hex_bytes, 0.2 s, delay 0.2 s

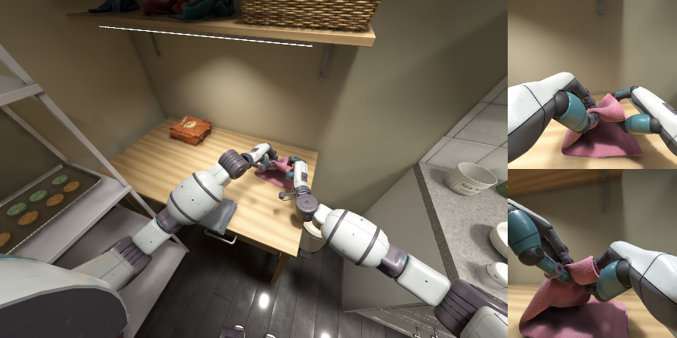R 157 603 566, -34 51 79, 45 -65 61, 1, tips 27 50 151, 30 73 155, 6 70 153. L 91 570 549, 55 82 16, -21 32 -92, 0, tips 23 -51 151, 30 -72 154, 6 -70 153. Base. Head 12 48. Camera 1506, 0 74 67, 100 0 0

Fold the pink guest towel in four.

7BF80980F88080F648FFF8008008008008008007F87F07F97FC83E85686676A854FFF800800800800800800800800800800800800800800
